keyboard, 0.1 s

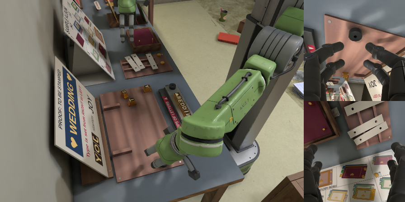R -92 484 877, 0 100 0, -2 0 -100, 126, tips 18 -74 147, 18 74 147, -18 74 147, -18 -74 147. L 36 577 345, -25 89 38, -84 0 -54, 37, tips 19 27 147, 18 -27 147, -18 -26 147, -18 26 146. Base. Camera 633, 1 72 69, 100 -1 0

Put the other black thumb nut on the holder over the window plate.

L> f9 w1 x1
